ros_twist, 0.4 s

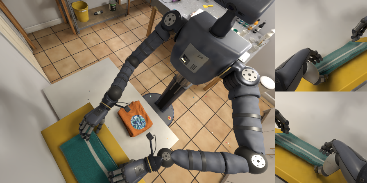R 729 -14 398, 58 33 -75, 76 11 64, 49, tips 15 15 124, 21 79 125, 4 79 125, -12 79 122, -27 81 109. L 724 176 397, 58 -32 -75, -76 10 -64, 49, tips 15 -15 124, 21 -78 125, 4 -78 125, -12 -79 122, -28 -81 109. Base. Camera 679 131 1040, -37 -28 -89, -78 62 13

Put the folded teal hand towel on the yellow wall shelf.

right_twist: {linear: {x: -0.057, y: -0.002, z: 0.005}, angular: {x: 0.00, y: 0.00, z: 0.00}}
right_gripper: {position: 0.049}
right_thumb: {thumb_x: 0.000, thumb_y: 0.000, thumb_z: 0.000}
right_index: {index_x: 0.000, index_y: 0.000, index_z: 0.000}
right_middle: {middle_x: 0.000, middle_y: 0.000, middle_z: 0.000}
right_ring: {ring_x: 0.000, ring_y: 0.000, ring_z: 0.000}
right_little: {little_x: 0.000, little_y: 0.000, little_z: 0.000}
left_twist: {linear: {x: -0.057, y: -0.002, z: 0.005}, angular: {x: 0.00, y: 0.00, z: 0.00}}
left_gripper: {position: 0.049}
left_thumb: {thumb_x: 0.000, thumb_y: 0.000, thumb_z: 0.000}
left_index: {index_x: 0.000, index_y: 0.000, index_z: 0.000}
left_middle: {middle_x: 0.000, middle_y: 0.000, middle_z: 0.000}
left_ring: {ring_x: 0.000, ring_y: 0.000, ring_z: 0.000}
left_little: {little_x: 0.000, little_y: 0.000, little_z: 0.000}
cmd_vel: {linear: {x: 0.000, y: 0.000}, angular: {z: 0.000}}
